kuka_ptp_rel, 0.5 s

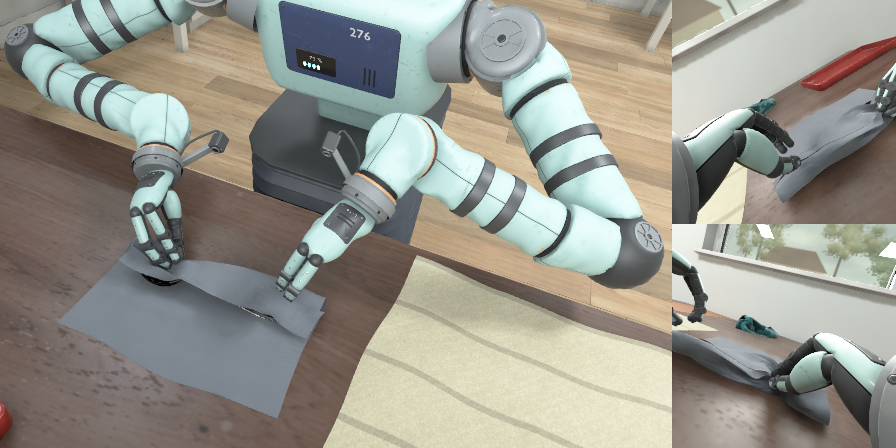R joints 53 62 -57 137 8 -65 125, 501 -70 26, 40 58 -71, 87 0 50, 0, tips 13 30 106, 17 41 105, 3 43 107. L joints 59 56 -42 141 55 -98 116, 495 91 57, 25 -36 -90, -96 0 -27, 13, tips 13 -26 104, 18 -52 105, 4 -52 105. Torso joints 121. Base. Camera 839 237 519, -69 -20 -70, -37 92 9

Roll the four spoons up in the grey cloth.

L: PTP_REL {A1 9.77, A2 0.87, A3 -1.83, A4 -4.21, A5 19.91, A6 -12.08, A7 3.28}
L: GRIP(13.7)
L: SET_thumb({thumb_x 0.1, thumb_y 2.3, thumb_z 0.9})
L: SET_index({index_x -0.1, index_y -3.1, index_z 1.3})
L: SET_middle({middle_x -0.2, middle_y -0.1, middle_z 0.1})
